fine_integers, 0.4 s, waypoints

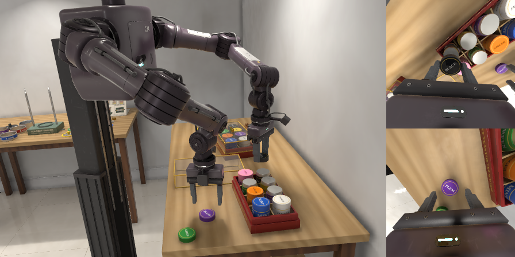R 335 -84 63, 0 0 -100, 100 4 0, 72. L 490 117 138, 0 0 -100, -40 -91 0, 53. Base. Camera 566 -909 613, -28 90 -33, 96 28 -7
33508,-8393,6340,21716,22665,-26,7192,49034,11704,13774,30706,-6482,52,5257,0,0,0

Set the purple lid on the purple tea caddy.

33353,-8728,3591,21818,22574,-38,7192,49697,11283,9577,30675,-6615,40,4278,8,7,4
